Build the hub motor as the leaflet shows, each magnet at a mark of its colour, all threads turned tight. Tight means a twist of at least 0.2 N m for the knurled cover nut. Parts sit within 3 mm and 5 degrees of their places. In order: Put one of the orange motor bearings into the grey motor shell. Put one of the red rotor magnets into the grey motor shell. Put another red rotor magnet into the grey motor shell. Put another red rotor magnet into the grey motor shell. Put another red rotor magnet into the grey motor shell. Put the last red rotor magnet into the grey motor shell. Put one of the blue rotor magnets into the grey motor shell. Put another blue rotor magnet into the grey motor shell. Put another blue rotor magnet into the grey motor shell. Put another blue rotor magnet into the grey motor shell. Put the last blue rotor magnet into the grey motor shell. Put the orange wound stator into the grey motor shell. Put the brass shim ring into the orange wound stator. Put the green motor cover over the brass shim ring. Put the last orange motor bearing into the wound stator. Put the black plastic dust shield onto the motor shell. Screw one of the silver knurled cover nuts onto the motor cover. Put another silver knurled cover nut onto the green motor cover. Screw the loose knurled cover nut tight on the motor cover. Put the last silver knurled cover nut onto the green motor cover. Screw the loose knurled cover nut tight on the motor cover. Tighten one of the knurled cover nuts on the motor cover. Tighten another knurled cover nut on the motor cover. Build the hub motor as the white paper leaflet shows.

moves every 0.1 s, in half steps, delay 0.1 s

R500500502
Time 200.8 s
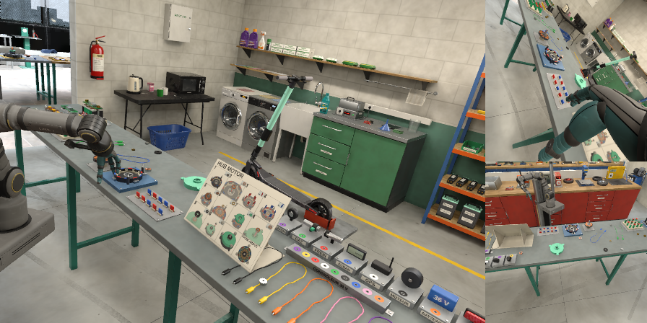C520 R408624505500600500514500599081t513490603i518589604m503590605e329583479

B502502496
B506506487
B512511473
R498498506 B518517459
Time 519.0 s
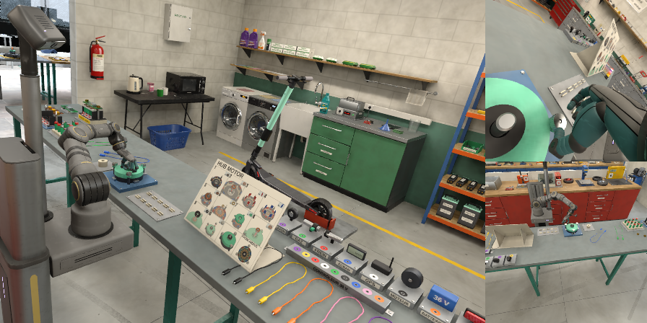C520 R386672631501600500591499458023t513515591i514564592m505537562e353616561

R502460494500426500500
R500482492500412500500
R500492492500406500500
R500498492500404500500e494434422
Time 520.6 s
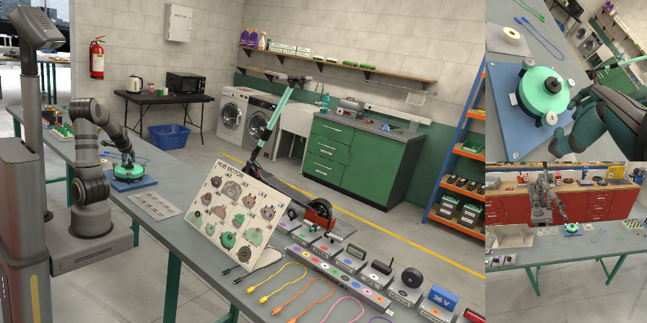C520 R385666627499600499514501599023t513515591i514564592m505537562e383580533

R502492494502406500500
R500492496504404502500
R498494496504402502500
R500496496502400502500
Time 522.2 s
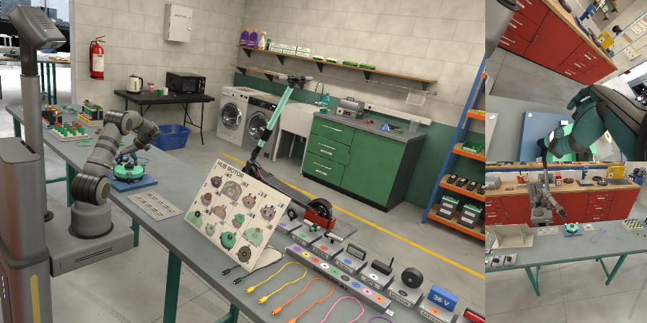C520 R385665624500600500403500475023t513515591i514564592m505537562e397596560

hold
hold
R500500498500496500500
hold
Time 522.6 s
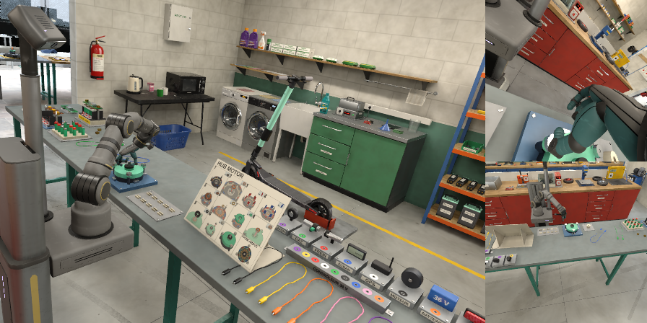C520 R385665623500600499407500462023t513515591i514564592m505537562e397598562

hold
hold
B501507500
B503521500
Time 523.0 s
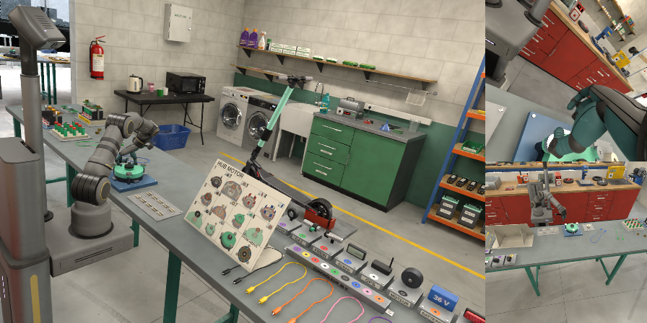C520 R385665623500600500408500462023t513515591i514564592m505537562e397598562

B505538500
B507551501
B508559501
B508561501
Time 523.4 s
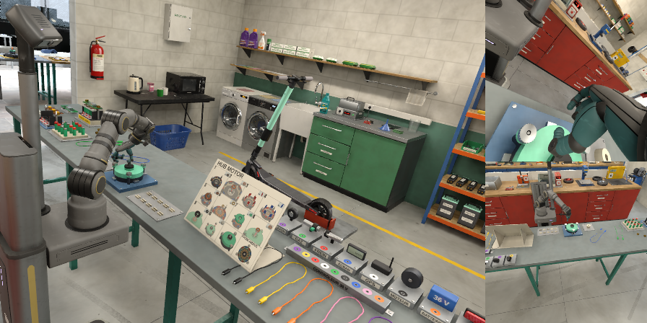C520 R373665638500600500408500461023t513515591i514564592m505537562e385597577

B508558500
B507549500
B505535500
B502518501
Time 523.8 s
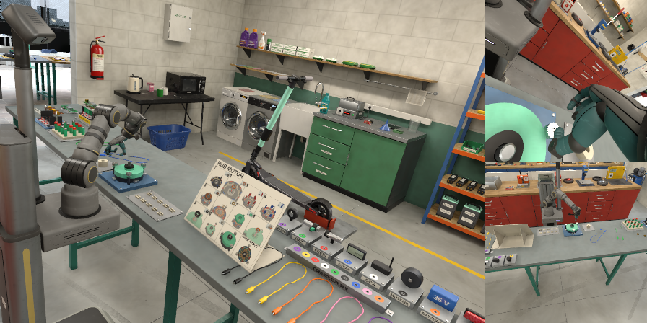C520 R360665654500600499408500461023t513515591i514564592m505537562e373597592

hold
hold
hold
R500500502
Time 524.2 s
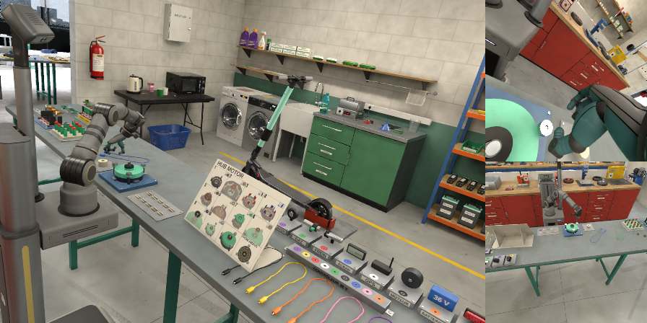C520 R360665655500600500408500461023t513515591i514564592m505537562e372597593

hold
hold
R504518500
R504540500
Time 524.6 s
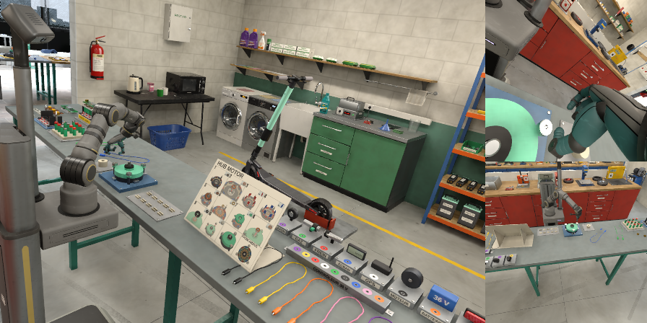C520 R359665655500600500408500461023t513515591i514564592m505537562e372598594

R504560500
R504566500
R504562500
R504552500502500500500
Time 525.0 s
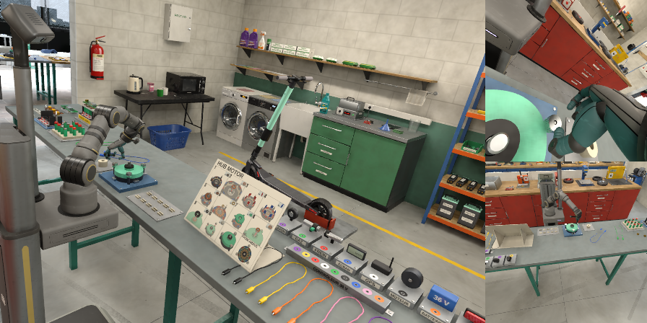C520 R360675655500600500408500461023t513515591i514564592m505537562e372600596

R504534498
R502518498
hold
hold
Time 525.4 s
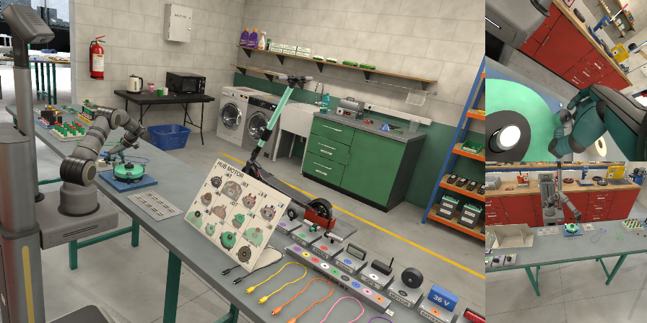C520 R360679655500600500408500461023t513515591i514564592m505537562e373602597

hold
hold
Re516502499
Re534502496
Re550506493
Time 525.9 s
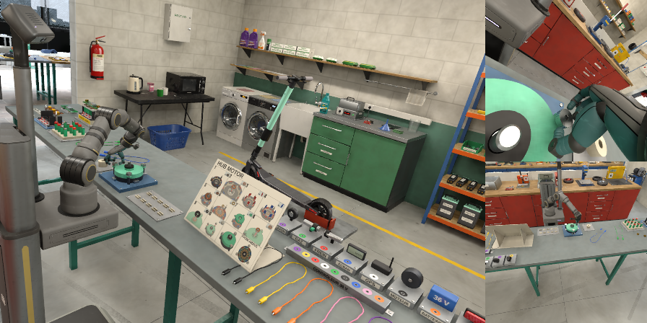C520 R360679655500600500408500461023t513515591i514564592m505537562e374602597

Re560510493
Re563514491
Re565518491
Re564522493
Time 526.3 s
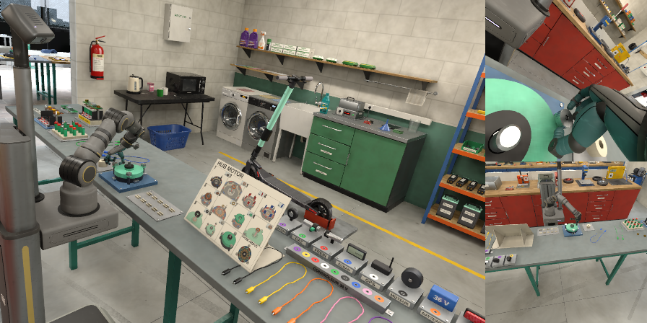C520 R360679655500600500408500461023t513515591i514564592m505537562e383603595

Re564528493
Re564534493
Re562540493
Rt500503500i500496500e554540495
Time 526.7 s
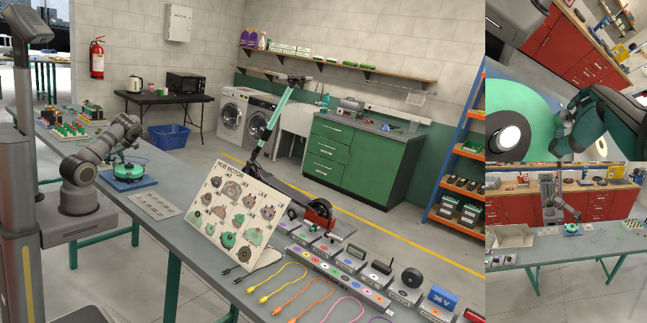C520 R360679655500600500408500461023t513515591i514564592m505537562e393608594

R504498500500502500500t500505500i500495500
R504498500500506500500i501495500
R504498500500512500500t501503500i501495500
R502498498500518500500t501502500i501495500
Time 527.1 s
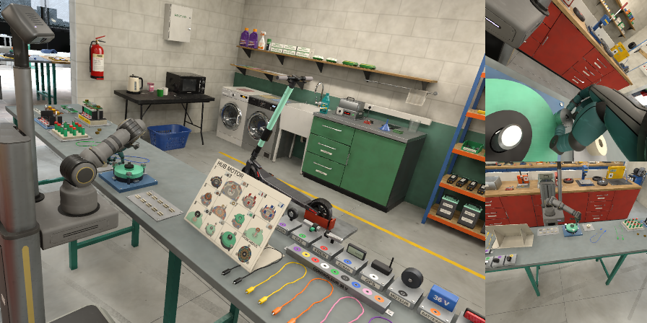C520 R360679655500600500407500463015t514519591i514558592m505537562e397611594

R502498498500530500500t500502500i500495500
R502498498500542500500t500503500i500500499
R502498500500556502500t500500499i500498499
R504498500500564502500t501510496i502488494m500500498
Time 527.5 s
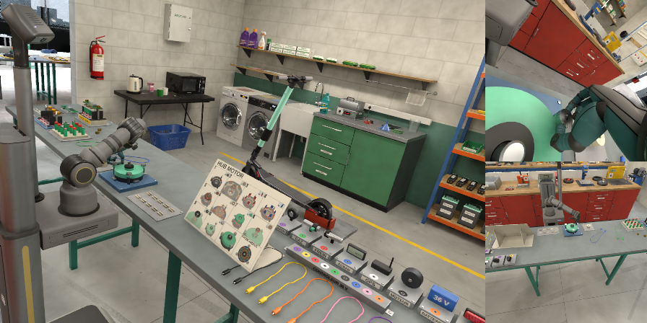C520 R360679655501600500402501481013t514521591i514557592m505537562e399608590

R502498500502570502500t502519491i504479488m500500497
R504498500502572500500t503524488i505477485
R504498500500574500500m500500497
R504500500500574500500t506525486i504476484
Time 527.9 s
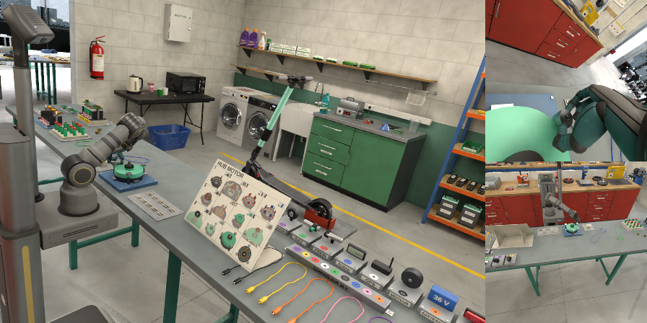C520 R360679655500600500401500517011t510522591i516555592m506537559e400601583

R504500500500576500500m500500497
R504500498500576500500
R504500498500576500500
R506500498500576500500t509524485m500500498
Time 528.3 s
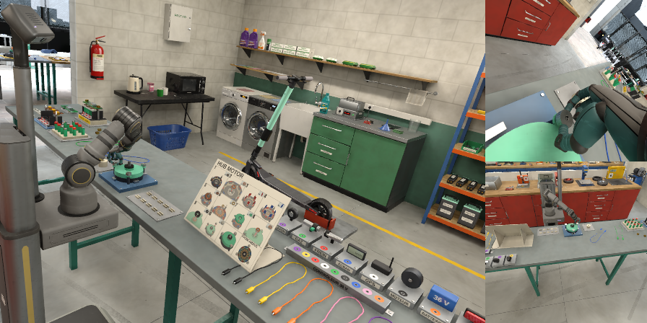C520 R360679655500600500415500552011t509523591i516555592m506537556e397594577

R506500498500576500500
R506500498500572500500
R506500498500558500500t510524485i504475483m500500498
R506500498500546500500
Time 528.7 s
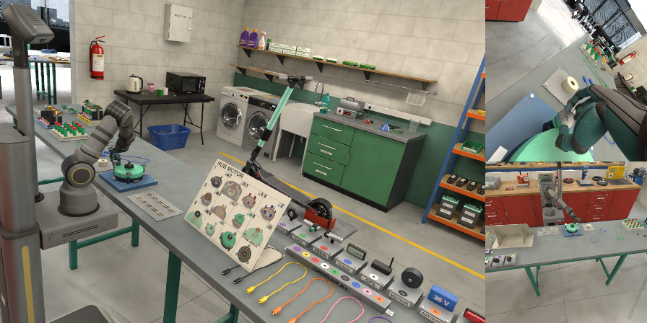C520 R360679655500600500439500579010t508524591i516556592m506537554e390588573

R506500498500534500500
R504500500500494500500
R504500500500484500500t513524484m500501499
hold
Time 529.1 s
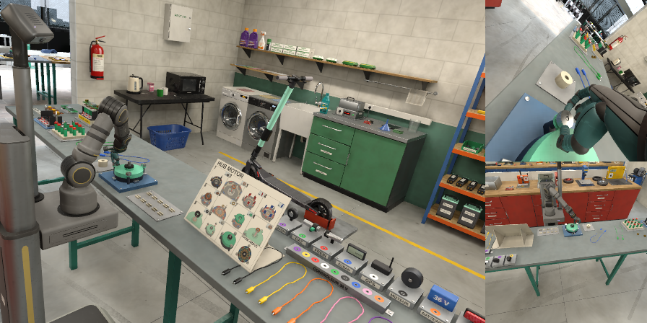C520 R360679655500600500443500582010t508524591i516556592m506537553e389587572

hold
hold
R502498498
hold
hold
